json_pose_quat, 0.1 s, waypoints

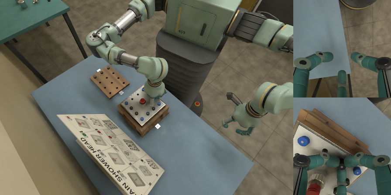R 405 -15 106, 0 1 -100, 18 98 1, 11, tips 0 -14 131, 11 6 131, -13 6 131. L 370 345 169, 0 0 -100, -100 -7 0, 39, tips 0 27 146, 24 -14 147, -24 -14 147. Base. Camera 744 160 818, -40 -26 -88, -52 85 -1
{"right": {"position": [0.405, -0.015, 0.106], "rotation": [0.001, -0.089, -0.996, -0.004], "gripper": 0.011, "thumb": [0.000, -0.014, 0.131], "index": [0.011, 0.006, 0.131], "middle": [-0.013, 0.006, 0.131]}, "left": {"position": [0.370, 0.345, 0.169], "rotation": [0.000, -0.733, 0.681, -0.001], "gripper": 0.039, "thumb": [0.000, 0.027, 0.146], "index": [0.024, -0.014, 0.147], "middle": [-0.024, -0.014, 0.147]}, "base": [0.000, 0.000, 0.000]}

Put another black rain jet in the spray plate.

{"right": {"position": [0.405, -0.015, 0.100], "rotation": [0.001, -0.176, -0.984, -0.003], "gripper": 0.000, "thumb": [0.000, -0.009, 0.128], "index": [0.004, 0.002, 0.126], "middle": [-0.006, 0.002, 0.127]}, "left": {"position": [0.370, 0.344, 0.170], "thumb": [0.000, 0.026, 0.146], "middle": [-0.024, -0.015, 0.147]}}
